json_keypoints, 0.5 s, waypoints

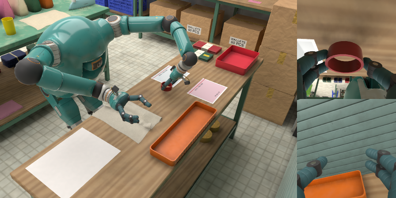R 635 -215 196, 100 2 -2, 1 -97 -22, 65, tips 0 -42 146, 12 40 147, -12 40 147. L 500 197 45, -50 -1 -87, 0 -100 1, 53, tips 0 33 145, 12 -37 146, -12 -36 147. Base. Camera 1118 -867 867, -46 66 -60, 81 59 3
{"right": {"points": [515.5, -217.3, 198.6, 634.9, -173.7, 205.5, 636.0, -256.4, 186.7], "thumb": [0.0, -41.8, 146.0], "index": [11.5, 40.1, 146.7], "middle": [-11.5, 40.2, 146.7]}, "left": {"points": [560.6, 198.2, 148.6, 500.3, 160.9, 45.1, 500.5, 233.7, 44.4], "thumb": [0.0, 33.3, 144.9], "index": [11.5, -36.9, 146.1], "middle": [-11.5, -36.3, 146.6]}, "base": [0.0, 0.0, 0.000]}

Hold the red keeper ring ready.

{"right": {"points": [515.2, -217.3, 198.8, 634.6, -173.6, 205.8, 635.7, -256.7, 186.8], "thumb": [0.0, -42.0, 146.0], "index": [11.5, 40.4, 146.7], "middle": [-11.5, 40.5, 146.8]}, "left": {"points": [509.8, 203.0, 220.5, 449.6, 173.5, 116.8, 449.7, 231.7, 116.5], "thumb": [0.0, -0.5, 133.0], "index": [11.5, -10.3, 140.1], "middle": [-11.5, -4.4, 137.6]}}
